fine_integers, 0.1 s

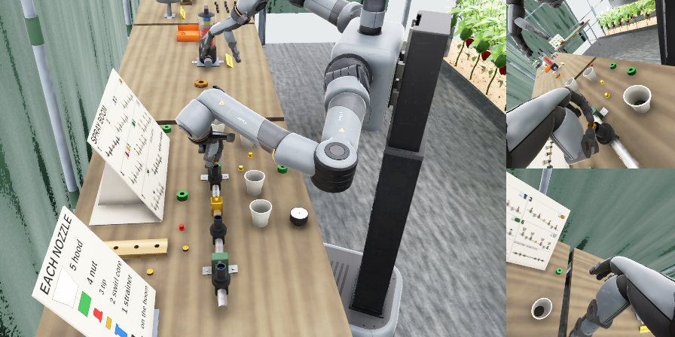R 505 3 1120, 0 0 -100, 100 0 0, 96, tips 17 -13 122, 29 106 123, 6 107 125, -18 107 121. L 380 355 955, 0 0 -100, -20 98 0, 3, tips 17 -32 107, 25 -57 109, 6 -45 65, -13 -42 58. Base. Camera -94 1361 1716, 27 -77 -57, -94 -35 2
50521,258,111952,22213,22215,-5,9600,1684,-1273,12193,2906,10597,12349,560,10701,12461,-1797,10680,12108,37955,35460,95467,3179,-31220,41,259,1679,-3169,10717,2484,-5699,10918,560,-4457,6475,-1343,-4187,5830,0,0,0

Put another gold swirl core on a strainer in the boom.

50515,283,111955,22211,22211,-5,9600,1682,-1267,12194,2905,10594,12350,560,10698,12462,-1797,10676,12109,37870,35473,94650,3178,-31236,25,0,1769,-3535,10590,2491,-5357,10760,560,-4407,6546,-1332,-4191,5822,4,1,0
